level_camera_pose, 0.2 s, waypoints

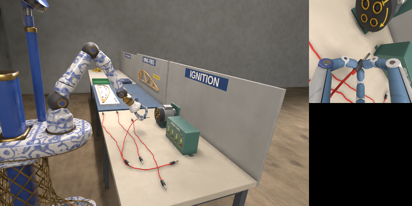R -42 511 1245, 63 76 19, 62 -34 -71, 13, tips 0 -16 132, 11 6 131, -13 8 132. Base. Camera 625, 2 30 95, 100 -7 0
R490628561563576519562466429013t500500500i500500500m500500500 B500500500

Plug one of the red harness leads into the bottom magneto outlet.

R490632573563574523564466431000t500507495i498499499m507491494
